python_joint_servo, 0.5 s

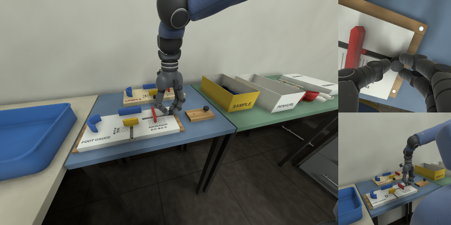R joints 146 26 -119 126 -60 39 -107, 554 -62 44, 0 0 -100, 41 -91 0, 13, tips 0 -18 175, 15 17 177, -15 18 177. Torso joints 303. Base. Camera 141 -13 335, 80 -9 -59, -11 -99 0
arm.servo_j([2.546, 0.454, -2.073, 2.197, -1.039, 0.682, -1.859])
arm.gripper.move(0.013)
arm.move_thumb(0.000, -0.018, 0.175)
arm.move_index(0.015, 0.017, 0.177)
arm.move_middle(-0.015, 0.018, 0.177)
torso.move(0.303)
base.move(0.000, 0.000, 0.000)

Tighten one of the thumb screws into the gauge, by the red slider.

arm.servo_j([2.495, 0.477, -2.013, 2.187, -1.107, 0.671, -0.928])
arm.gripper.move(0.000)
arm.move_thumb(0.000, -0.002, 0.168)
arm.move_index(0.015, 0.006, 0.173)
arm.move_middle(-0.015, 0.006, 0.173)
